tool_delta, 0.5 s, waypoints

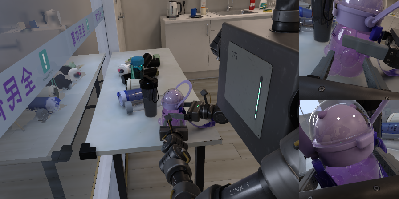R 81 520 935, -92 7 38, 38 0 92, 101. L 66 553 870, 6 14 99, 100 0 -6, 58. Camera 618, -3 44 90, 100 7 0

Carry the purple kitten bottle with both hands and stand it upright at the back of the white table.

R500500500500500500490 L500500503500500500496
